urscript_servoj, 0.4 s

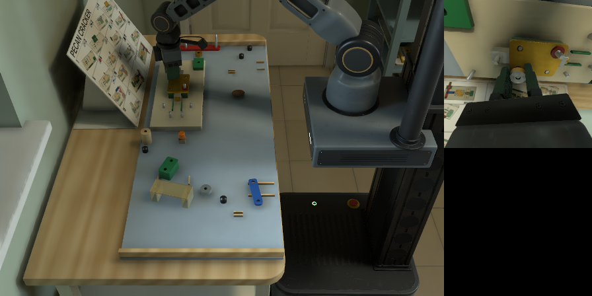R joints 16 48 80 0 52 148, 580 -153 79, 0 0 -100, -28 96 0, 26. Torso joints 518. Base. Camera 375 1151 1025, 3 -71 -70, -100 -2 -2
servoj([0.2855, 0.8322, 1.4033, -0.0018, 0.9077, 2.5762])
rq_move(184)
set_torso([0.518])
set_base([0.000, 0.000, 0.0000])

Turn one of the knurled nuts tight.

servoj([0.2838, 0.8319, 1.4009, -0.0015, 0.9107, 2.8623])
rq_move(255)
set_base([0.000, 0.000, -0.0002])
